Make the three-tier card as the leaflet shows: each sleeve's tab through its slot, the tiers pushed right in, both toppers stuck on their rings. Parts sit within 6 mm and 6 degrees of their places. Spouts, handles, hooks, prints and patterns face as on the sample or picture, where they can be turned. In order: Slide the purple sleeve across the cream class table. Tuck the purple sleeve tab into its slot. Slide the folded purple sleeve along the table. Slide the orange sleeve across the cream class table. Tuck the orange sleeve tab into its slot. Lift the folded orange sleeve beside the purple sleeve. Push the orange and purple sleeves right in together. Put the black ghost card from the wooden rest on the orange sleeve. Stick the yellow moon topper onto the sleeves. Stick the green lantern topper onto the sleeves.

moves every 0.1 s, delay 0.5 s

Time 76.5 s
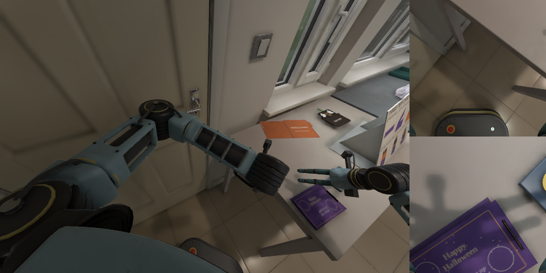C547 R610627309507590542598501482112t519407614i519595613m481594613r481406613e611584213 L538610312525582552590500457112t519579623i519422623m481422624r481578624e460563325 E525547

B539482562
B532485552
B524489538
B513493521
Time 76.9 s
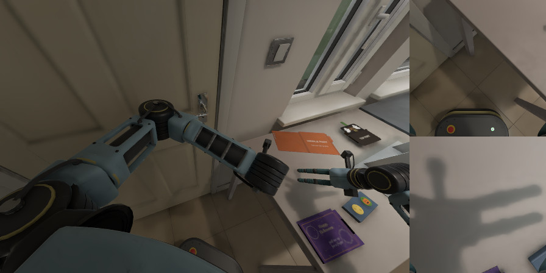C547 R610628309507591542598501482112t519407614i519595613m481594613r481406613e611583214 L538610312525582552590500457112t519579623i519422623m481422624r481578624e459563324 E525547

hold
hold
hold
hold
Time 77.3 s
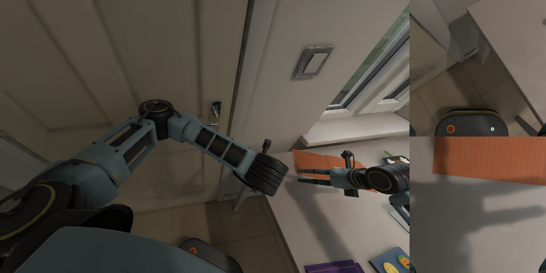C547 R609628308507591542598501482112t519407614i519595613m481594613r481406613e609583210 L537610311525582552590500457112t519579623i519422623m481422624r481578624e458563323 E525547

hold
hold
hold
hold
